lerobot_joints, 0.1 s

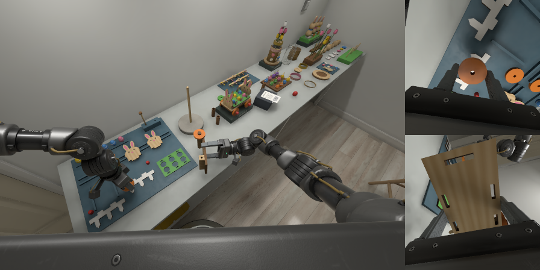R joints 37 18 -50 53 -63 43 90, 489 -20 118, -8 100 0, -1 0 100, 99. L joints 79 50 -116 126 -64 -26 126, 348 317 101, 0 0 -100, 58 81 0, 55. Torso joints 813. Base. Camera 125 -2 749, 59 -2 -81, -3 -100 0
{"right_j1.pos": 36.9, "right_j2.pos": 17.9, "right_j3.pos": -50.2, "right_j4.pos": 52.8, "right_j5.pos": -63.5, "right_j6.pos": 43.5, "right_j7.pos": 89.6, "right_grip.pos": 90, "left_j1.pos": 78.8, "left_j2.pos": 49.9, "left_j3.pos": -116.4, "left_j4.pos": 125.7, "left_j5.pos": -64.4, "left_j6.pos": -25.8, "left_j7.pos": 126.0, "left_grip.pos": 50, "t1.pos": 812.6, "forward.pos": 0.0, "left.pos": 0.0, "turn_left.pos": 0.0}

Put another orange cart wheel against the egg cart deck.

{"right_j1.pos": 36.9, "right_j2.pos": 17.9, "right_j3.pos": -50.2, "right_j4.pos": 52.7, "right_j5.pos": -63.5, "right_j6.pos": 43.6, "right_j7.pos": 89.5, "right_grip.pos": 81, "left_j1.pos": 82.2, "left_j2.pos": 38.5, "left_j3.pos": -114.7, "left_j4.pos": 127.1, "left_j5.pos": -69.2, "left_j6.pos": -22.4, "left_j7.pos": 130.7, "left_grip.pos": 41, "t1.pos": 812.8, "forward.pos": -0.1, "left.pos": 0.0, "turn_left.pos": 0.0}
